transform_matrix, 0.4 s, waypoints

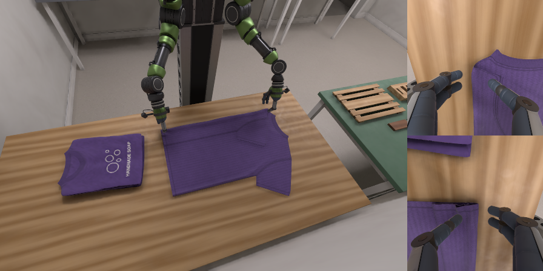R 313 -311 853, -2 0 -100, -99 -10 2, 45, tips 0 -32 145, 12 31 146, -12 31 146. L 316 314 853, -2 0 -100, 99 -11 -2, 46, tips 0 32 145, 12 -31 147, -12 -31 146. Base. Camera 892 -325 1663, -49 22 -84, 29 95 8
right matrix: 0.103 -0.995 -0.016 0.313 -0.995 -0.103 -0.004 -0.311 0.002 0.017 -1.000 0.853; gripper: 0.045; thumb: 0.000 -0.032 0.145; index: 0.012 0.031 0.146; middle: -0.012 0.031 0.146
left matrix: 0.105 0.994 -0.023 0.316 0.994 -0.105 0.004 0.314 0.001 -0.023 -1.000 0.853; gripper: 0.046; thumb: 0.000 0.032 0.145; index: 0.012 -0.031 0.147; middle: -0.012 -0.031 0.146
base: 0.000 0.000 0.000

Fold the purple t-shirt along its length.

right matrix: 0.103 -0.995 0.000 0.378 -0.995 -0.103 -0.001 -0.310 0.001 0.000 -1.000 0.913; thumb: 0.000 -0.032 0.146; index: 0.012 0.031 0.147; middle: -0.012 0.031 0.147
left matrix: 0.106 0.994 -0.001 0.381 0.994 -0.106 0.000 0.313 0.000 -0.001 -1.000 0.913
